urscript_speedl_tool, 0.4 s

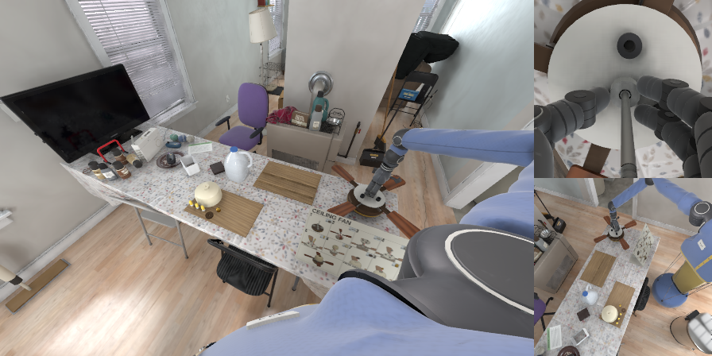R 605 815 675, 0 100 -1, -71 -1 -70, 24, tips 0 -24 177, 15 22 178, -15 22 178. Base. Head -23 46. Camera 1699, 0 72 69, 100 1 0

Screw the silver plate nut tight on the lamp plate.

speedl(in_tool([-0.002, 0.000, 0.012, 0.00, 0.00, -0.18]), a=5)
rq_move(229)
set_thumb([0.000, 0.010, -0.005])
set_index([0.000, -0.007, -0.003])
set_middle([0.000, -0.009, -0.002])
set_base([0.000, 0.000, 0.000])
set_head([0.00, 0.00])
